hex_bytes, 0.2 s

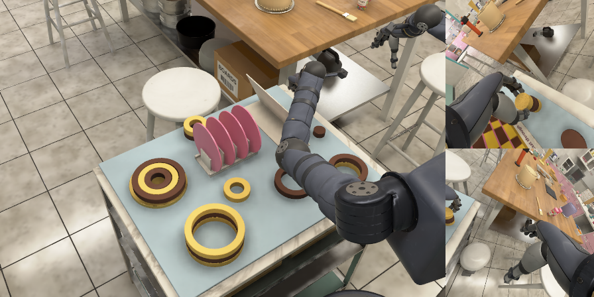R 532 867 1210, 0 100 0, -31 0 95, 96, tips 15 -12 123, 21 106 124, 4 106 125, -13 107 122, -28 104 102. L 283 1036 1187, 0 100 0, 11 0 -99, 35, tips 15 -20 124, 23 -71 126, 6 -71 125, -10 -40 63, -21 -39 56. Base. Camera 1128, 0 74 67, 100 0 0

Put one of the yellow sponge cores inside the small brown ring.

80080080080080080000080080080080080080080080080080080080080080080073686E62981C80481BCA580080080080680D7F6800800800800800800800800800800800800
